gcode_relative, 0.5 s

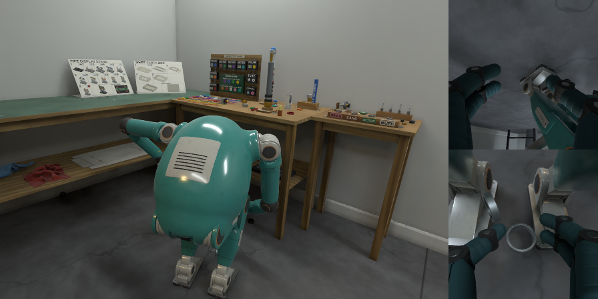R 123 11 124, -82 10 -56, 0 99 17, 41, tips 0 -30 148, 12 28 148, -12 28 149. L 271 383 271, -40 -28 -87, 58 -81 0, 54, tips 0 36 146, 12 -35 147, -12 -35 147. Base. Camera -993 -399 1074, 90 29 -32, 32 -95 3

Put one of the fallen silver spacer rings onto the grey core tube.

T1 G91 G1 X0.0 Y0.0 Z0.0 A0.0 B0.0 C0.0 S126.1
T1 M100 (thumb) 0.0 -31.9 -4.4
T1 M100 (index) 0.0 35.5 -3.0
T1 M100 (middle) 0.0 33.4 -4.0
T2 G91 G1 X0.0 Y0.0 Z0.0 A0.0 B0.0 C0.0 S54.3
